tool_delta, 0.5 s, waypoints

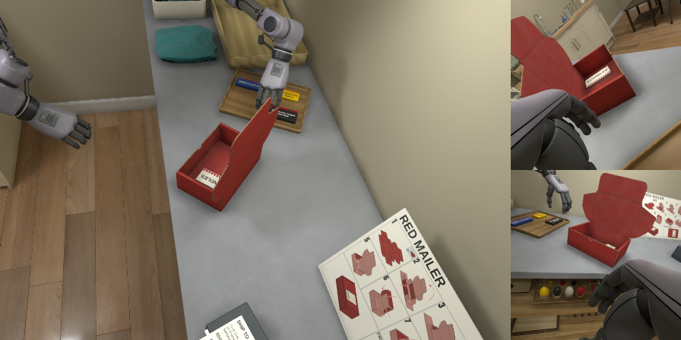R -397 853 722, 10 93 36, 97 0 -25, 39, tips 15 19 125, 23 73 126, 5 74 126, -13 74 121, -34 74 109. L 142 872 937, 0 100 0, 31 0 95, 70, tips 15 -4 125, 24 -89 126, 5 -89 125, -15 -89 122, -37 -90 109. Base. Camera 986, 10 80 59, 99 -12 0

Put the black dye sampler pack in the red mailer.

R500500500500500500501t500500500i500500500m500500500r500500500l500500500 L448558523500500495499t500500500i500500500m500500500r500500500l500501501 B500500500
